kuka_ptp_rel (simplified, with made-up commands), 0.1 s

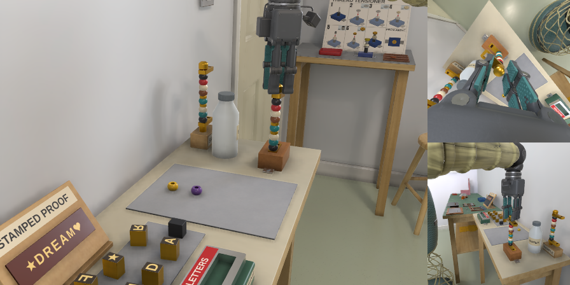R joints 137 63 63 114 -66 -96 11, 613 -349 182, 0 1 -100, -58 82 1, 29. Torso joints 460. Camera 327 518 399, 41 -83 -36, -89 -45 2

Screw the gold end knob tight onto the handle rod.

PTP_REL {A1 -1.09, A2 0.38, A3 1.40, A4 0.19, A5 -0.49, A6 -0.47, A7 -11.05}
